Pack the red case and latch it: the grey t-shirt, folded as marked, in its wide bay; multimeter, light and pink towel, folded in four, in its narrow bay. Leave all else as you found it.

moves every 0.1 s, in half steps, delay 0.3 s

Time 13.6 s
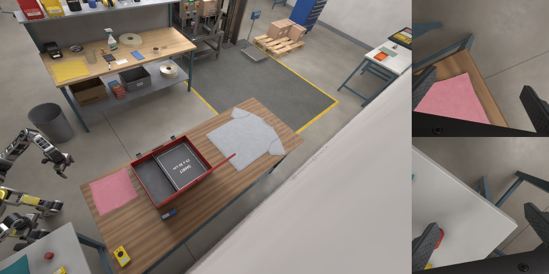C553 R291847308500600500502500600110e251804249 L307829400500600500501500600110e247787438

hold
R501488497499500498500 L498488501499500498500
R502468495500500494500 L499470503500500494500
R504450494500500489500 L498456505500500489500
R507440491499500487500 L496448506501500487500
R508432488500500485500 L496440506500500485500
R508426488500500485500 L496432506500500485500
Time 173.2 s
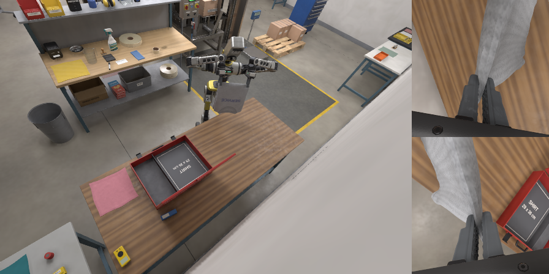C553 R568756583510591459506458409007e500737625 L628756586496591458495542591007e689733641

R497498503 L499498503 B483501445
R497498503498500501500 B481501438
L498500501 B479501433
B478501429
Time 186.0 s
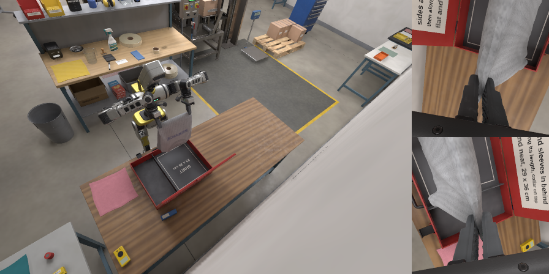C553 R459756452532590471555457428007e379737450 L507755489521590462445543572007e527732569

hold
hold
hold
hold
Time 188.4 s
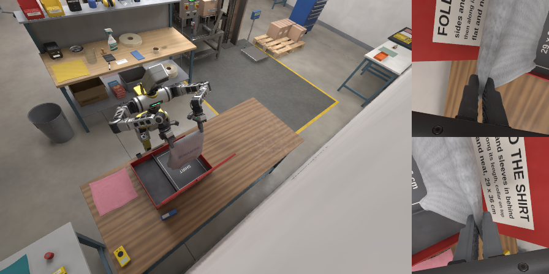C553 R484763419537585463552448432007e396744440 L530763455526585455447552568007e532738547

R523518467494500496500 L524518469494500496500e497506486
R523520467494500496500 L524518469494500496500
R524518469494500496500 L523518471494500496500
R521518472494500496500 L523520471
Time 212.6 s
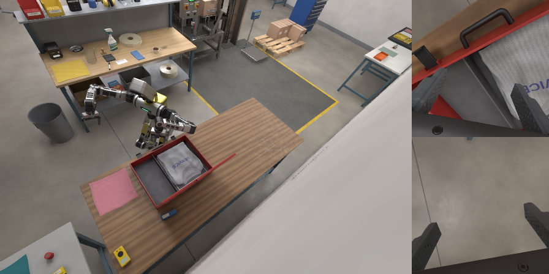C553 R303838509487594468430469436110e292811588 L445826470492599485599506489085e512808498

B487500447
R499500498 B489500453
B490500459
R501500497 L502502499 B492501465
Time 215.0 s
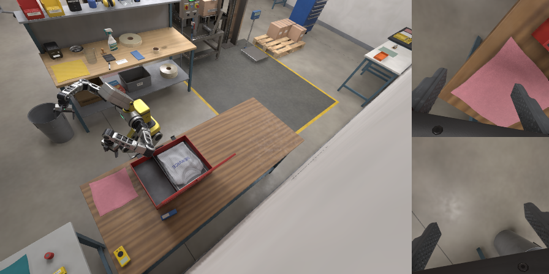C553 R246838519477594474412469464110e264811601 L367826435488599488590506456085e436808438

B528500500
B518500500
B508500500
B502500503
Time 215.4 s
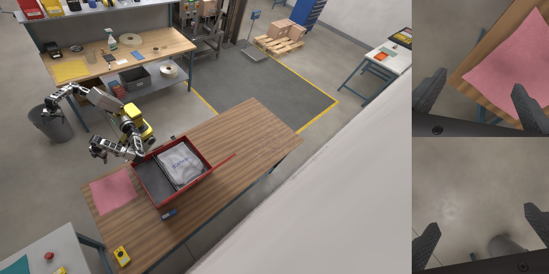C553 R229838503477594474412469464110e249811587 L351826420488599488590506456085e421808424

B501500509
B503500516
B505500524
R501500497 L502500499 B507500531
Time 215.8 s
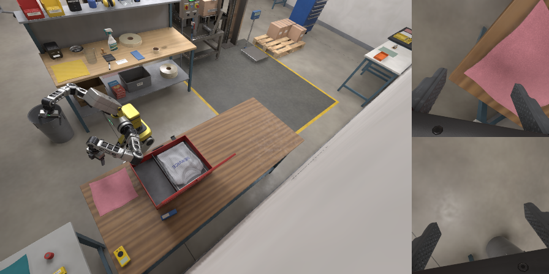C553 R227838501477594474412469463110e245811583 L349826417488599488590506457085e418808421

B509500537
B510501543
B511501549
B512501554
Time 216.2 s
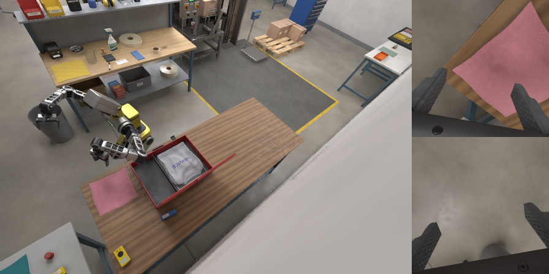C553 R229838488480594472416469456110e241811573 L357826415489599487593506464085e425808424

B514500560
R499500498 B514500565
L502500499 B515501569
R502500499 B516502572
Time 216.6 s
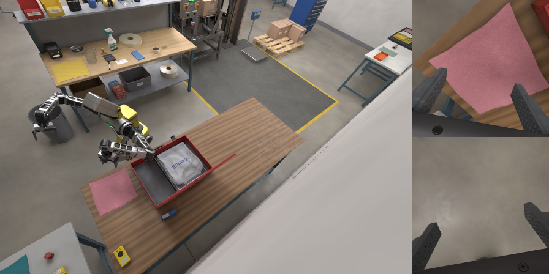C553 R235838464484594469424469444110e233810551 L373826412491599485598506479085e437808430

B517501575
B517501578
B517501580
B518502582
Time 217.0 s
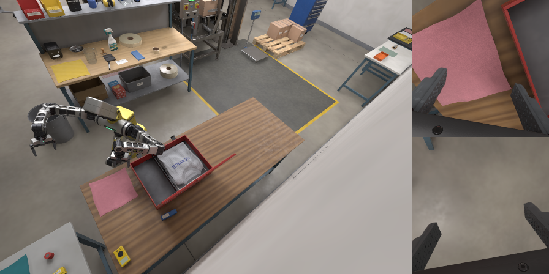C553 R249838432491594467438469428110e229810518 L395826412494599484600506501085e454808443

B518502583
B518501583
B518501582
B518501581
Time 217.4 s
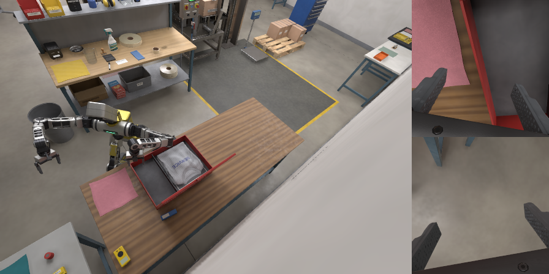C553 R273838401500594466457469415110e232810480 L420826418498599483596506526085e468808462

B517501579
B517501577
B516501574
B515501571
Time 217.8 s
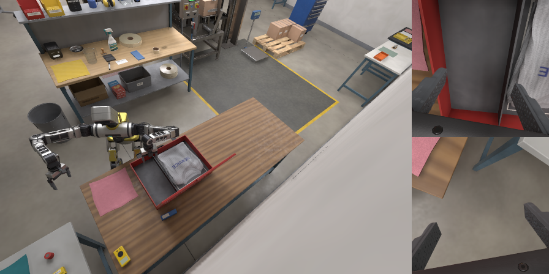C553 R305838377508594467480469407110e245810443 L442826430503599483587506549085e478808485

B515501567
B514501562
B513501557
B511501552
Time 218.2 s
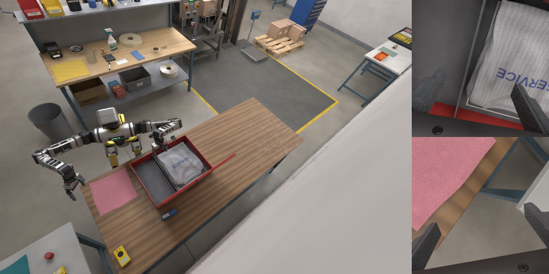C553 R333838364515594469499469405110e265810413 L458826443506599484575506565085e482808508

B510500547
R498500501 L499500498 B509500541
B508500534
B506500527
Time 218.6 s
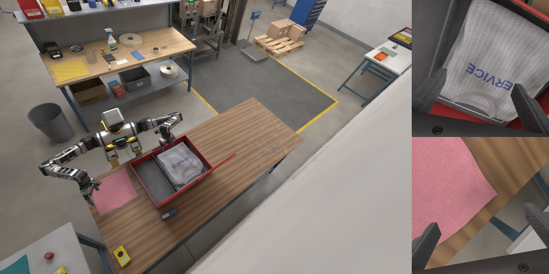C553 R364838357520594473518469407110e285810393 L470826459509599485561506579085e481808525

B504500520
B503500513
R497500499 L499500498 B501500506
R497500499
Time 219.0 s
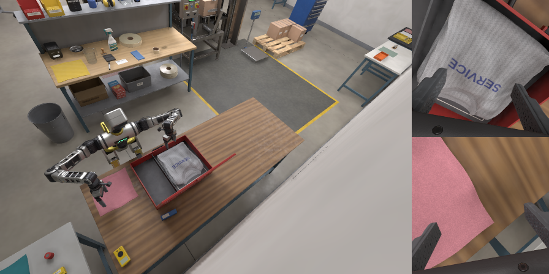C553 R379838355523594475527469409110e298810383 L475826467510599486553506585085e479808536

hold
hold
hold
hold
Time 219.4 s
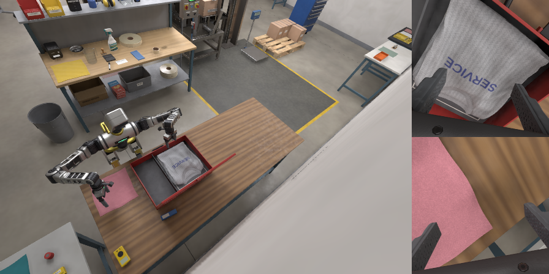C553 R381838355524594475528469409110e301811381 L476826469511599487552506586085e479808538

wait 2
B502500500
B503500500
B504500500
B504500500
B505500500
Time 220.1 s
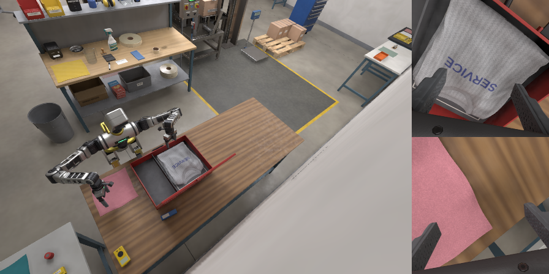C553 R381838355524594475528469409110e301811381 L476826468511599487552506585085e479808537

B507500500
B508500500
B508500500
B508500500
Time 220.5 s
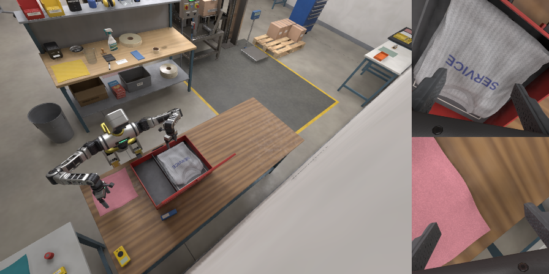C553 R383838353524594475528469409110e302811379 L477826467511599487552506585085e480808536

B509500500
B510500500
B510500500
B510500500
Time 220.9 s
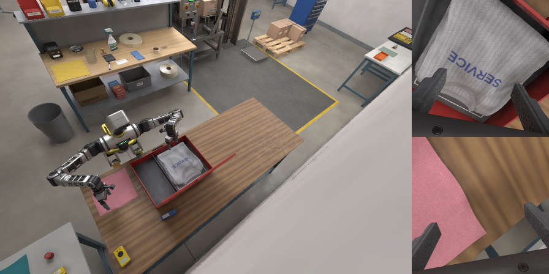C553 R385838350524594475528469409110e305811376 L479826464511599487552506585085e482808533

B510500500
B510500501
B511500501
B511500500
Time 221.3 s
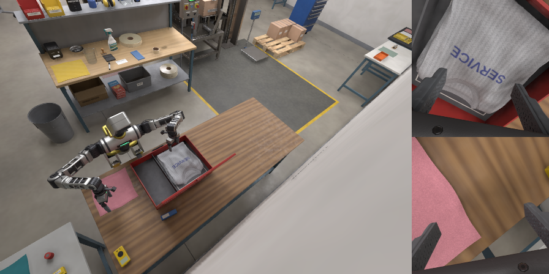C553 R388838347524594475528469409110e307811373 L482826460511599487552506586085e485808530

B510500500
B509500500
B509500500
B509500500
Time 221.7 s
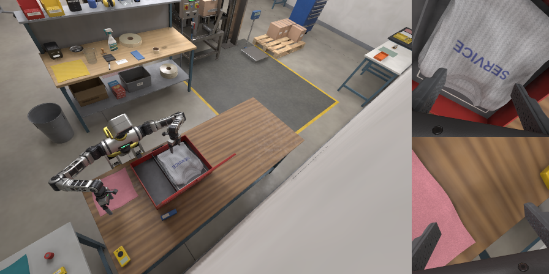C553 R391838343524594475528469409110e310811369 L485826457511599487551506586085e488808526

B509500500
B508500500
B507500500
B506500500
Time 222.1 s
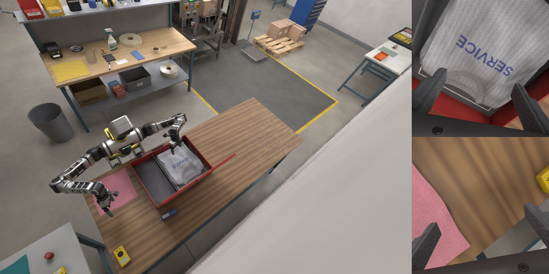C553 R393838340524594475528469409110e313811366 L488826454511599487551506586085e490808523

B505500500
B505500500
B504500500
hold
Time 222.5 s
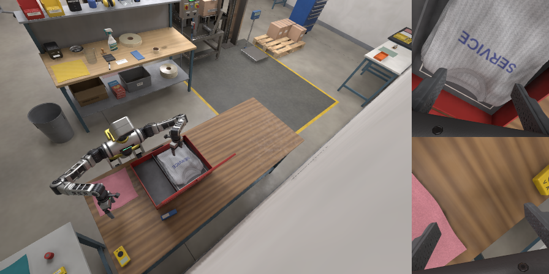C553 R395838338524594475528469409110e315811363 L489826451511599487551506586085e492808521

B501500500
hold
hold
hold
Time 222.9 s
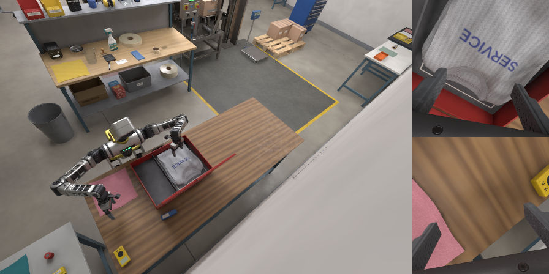C553 R396838337524594475528469409110e316811362 L490826450511599487551506586085e493808519

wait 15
R501502497500502500500
R504506483500510496500
R508512467501518491497
R511516459502522488500
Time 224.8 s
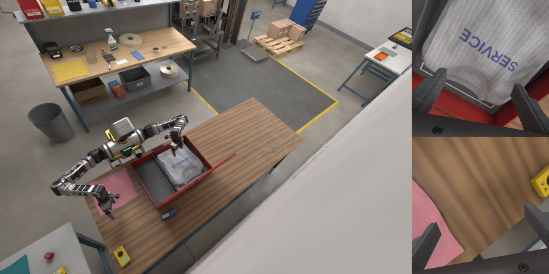C553 R396838337524594475528469409110e316811362 L491826450511599487551506586085e494808519

R511516457502522488500
R511516459502522488500
R511516459502522488496
R511514459501522487500
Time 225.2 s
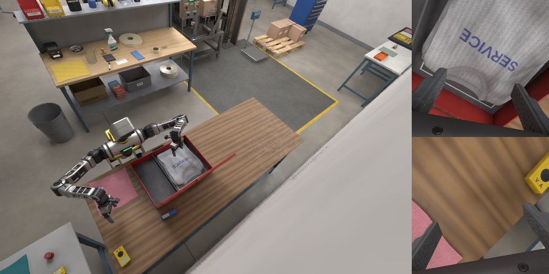C553 R397840332525593473518468407107e317812361 L490826450511599487551506586085e494808519

R510514459501522487500
R510514459501522487500
R511516459502522488497
R511514457502522488500
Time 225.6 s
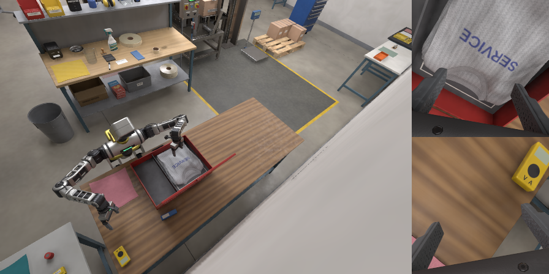C553 R400844321529591470497469405103e319814360 L491826450511599487551506586085e494808519

R511514459503522486500
R510514459503522486500
R511516459503520486497
R511516459503520486500
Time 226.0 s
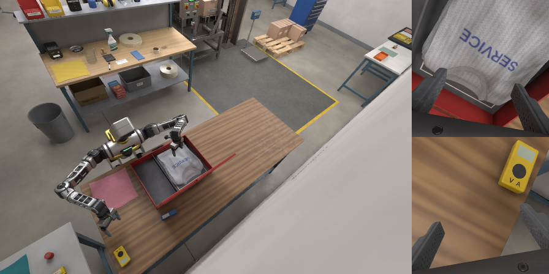C553 R403847312532588466478472407100e321816359 L491826450511599487551506586085e494808519

R510514459503522486500
R510514459503522486500
R511514459503520486496
R511516459503520486500e518502497
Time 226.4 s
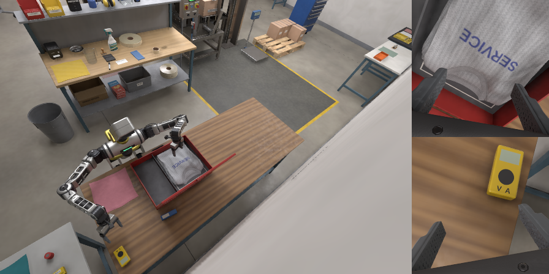C553 R405851303536586463460478411097e324818358 L491826450511599487551506586085e494808519

R511516459505520485500
R511514459505520485500
R510514459505520485497
R510514459505520485500
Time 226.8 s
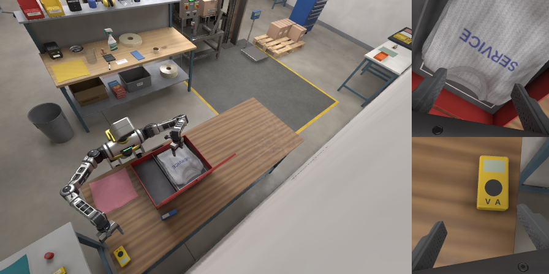C553 R408854294539583460444486418093e328820357 L491826450511599487551506586085e494808519

R510514461503518486500
R506508476501510491500
R501502493
hold
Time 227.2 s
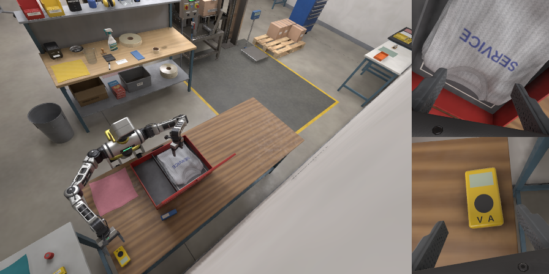C553 R410857285542580457431497427090e334822356 L490826450511599487551506586085e494808519

R500500500500500500500
hold
R505508496500502500500
R511516491
R513522490500502500500
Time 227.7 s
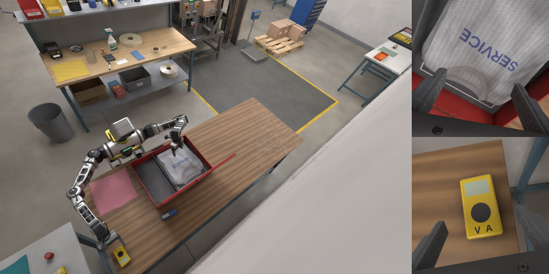C553 R411858282543579456428500430090e336823356 L491826450511599487551506586085e494808519

R511522491
R509520490500502500500
R510518492500502500500
R508520493
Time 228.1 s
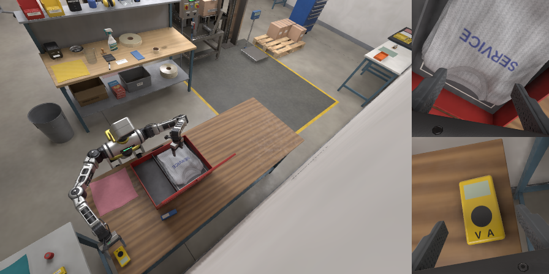C553 R413861280542579455427500431090e339824356 L491826450511599487551506586085e494808519

R506520493
R506518493
R506518493
R504520494
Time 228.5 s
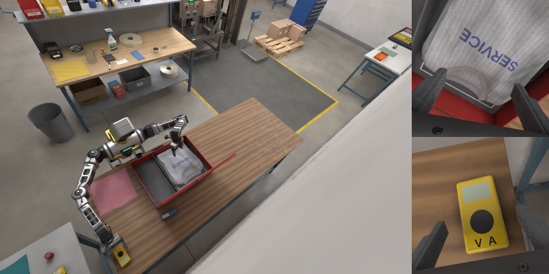C553 R415865278542579455426500432090e343826356 L491826450511599487551506586085e494808519

R505520496
R503518497
R503516497
R501510497
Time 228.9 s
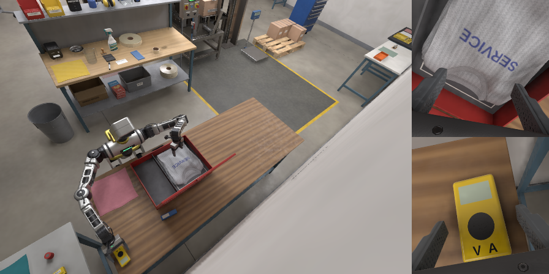C553 R416870277542579455427500432090e345828356 L491826450511599487551506586085e494808519

hold
hold
R500500500500500500494
hold
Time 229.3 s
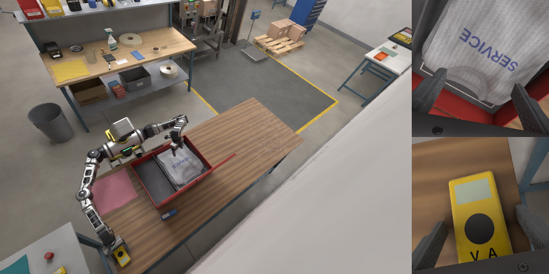C553 R416873276542579455426500432090e347830356 L491826450511599487551506586085e494808519

R500500500500500500494
hold
R500500500500500500494
hold
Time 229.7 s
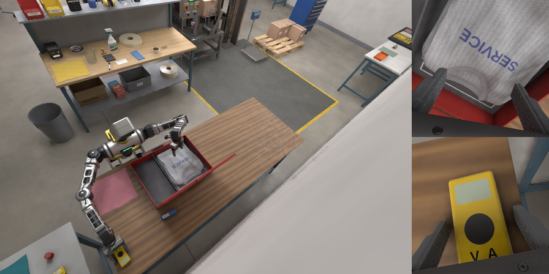C553 R416873276542579455426500432084e347830356 L491826450511599487551506586085e494808519

R500500500500500500494
hold
R500500500500500500494
hold
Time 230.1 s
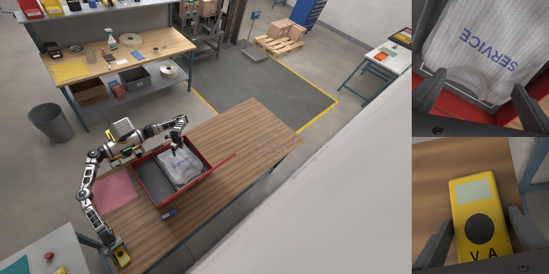C553 R416873276542579455426500432072e347830356 L491826450511599487551506586085e494808519

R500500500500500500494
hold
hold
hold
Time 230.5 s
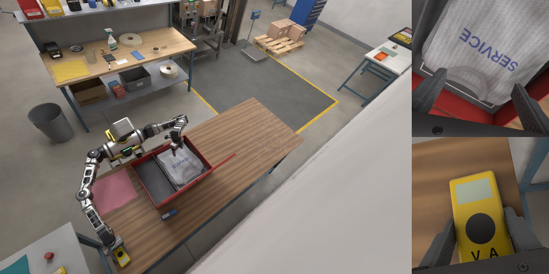C553 R417873276542579455426500432060e347830356 L491826450511599487551506586085e494808519

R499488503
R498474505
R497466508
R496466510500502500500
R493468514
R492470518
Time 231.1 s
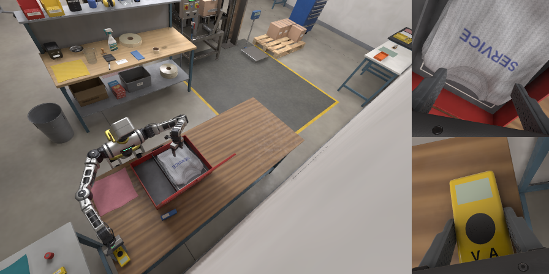C553 R416871277542579455426500432060e346829356 L491826450511599487551506586085e494808519

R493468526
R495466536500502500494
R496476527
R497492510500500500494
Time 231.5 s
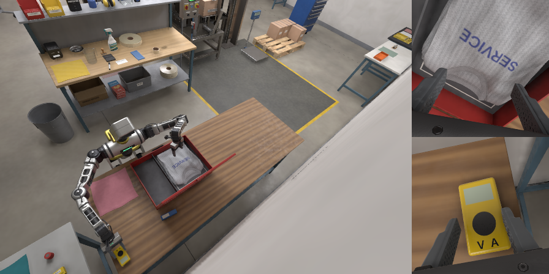C553 R415864280541579454426500433054e341825356 L491826450511599487551506586085e494808519

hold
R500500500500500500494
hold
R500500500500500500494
